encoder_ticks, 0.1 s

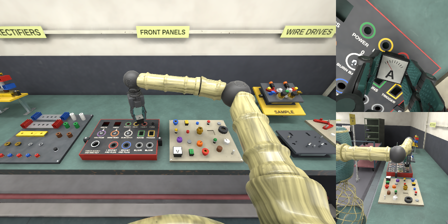R joints 92 25 91 94 -87 -92 57, 752 27 927, -1 0 -100, 20 -98 0, 47. Torso joints 564. Base. Head -12 38. Camera 123 -18 1428, 77 -16 -61, -21 -98 0
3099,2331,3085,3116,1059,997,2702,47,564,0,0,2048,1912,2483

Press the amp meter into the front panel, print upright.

3100,2269,3080,3057,1056,1008,2787,37,565,0,0,2048,1913,2483
